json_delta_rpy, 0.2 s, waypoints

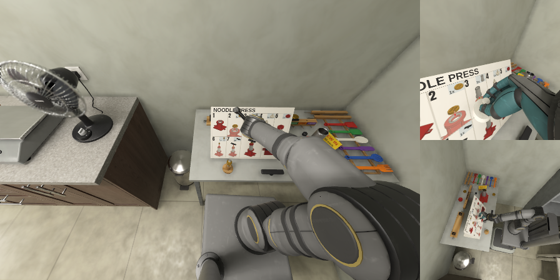R 452 7 257, 45 26 -85, 50 -87 0, 9, tips 13 28 104, 18 50 105, 4 50 105. Base. Head 3 54. Camera 11 163 737, 59 3 -81, 5 -100 0

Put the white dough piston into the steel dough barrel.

{"arm": {"position": {"x": 0.8, "y": 0.0, "z": -0.3}, "grip": 0.00, "thumb": {"thumb_x": 2.1, "thumb_y": 14.0, "thumb_z": -5.0}, "index": {"index_x": -1.1, "index_y": -10.3, "index_z": -3.8}, "middle": {"middle_x": 0.3, "middle_y": -5.1, "middle_z": -2.1}}, "base": {"forward": 1.1, "left": -63.8, "turn_left": 0.5}, "head": {"pan": -0.1, "tilt": -0.1}}
